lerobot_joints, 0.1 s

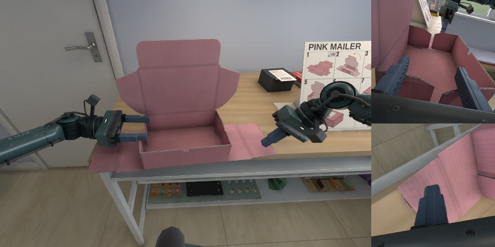R joints 73 71 -77 101 -72 66 -147, 464 -280 37, 14 51 -85, 12 84 53, 0. L joints 67 47 -84 81 -10 55 -104, 508 89 80, 0 -100 -9, -100 0 -1, 68. Torso joints 345. Base. Head -4 40. Camera 113 -6 422, 76 -5 -64, -7 -100 0
{"right_j1.pos": 72.8, "right_j2.pos": 71.1, "right_j3.pos": -77.5, "right_j4.pos": 100.9, "right_j5.pos": -71.7, "right_j6.pos": 65.6, "right_j7.pos": -147.4, "right_grip.pos": 0, "left_j1.pos": 66.6, "left_j2.pos": 47.3, "left_j3.pos": -84.0, "left_j4.pos": 80.7, "left_j5.pos": -10.5, "left_j6.pos": 55.4, "left_j7.pos": -103.7, "left_grip.pos": 61, "t1.pos": 344.8, "forward.pos": 0.0, "left.pos": 0.0, "turn_left.pos": 0.0, "pan.pos": -4.1, "tilt.pos": 40.1}

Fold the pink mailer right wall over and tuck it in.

{"right_j1.pos": 73.7, "right_j2.pos": 63.7, "right_j3.pos": -77.9, "right_j4.pos": 96.6, "right_j5.pos": -73.8, "right_j6.pos": 65.0, "right_j7.pos": -144.2, "right_grip.pos": 0, "left_j1.pos": 66.4, "left_j2.pos": 47.0, "left_j3.pos": -84.5, "left_j4.pos": 79.9, "left_j5.pos": -10.8, "left_j6.pos": 55.7, "left_j7.pos": -103.5, "left_grip.pos": 62, "t1.pos": 344.0, "forward.pos": 0.0, "left.pos": -0.1, "turn_left.pos": 0.0, "pan.pos": -4.1, "tilt.pos": 40.0}
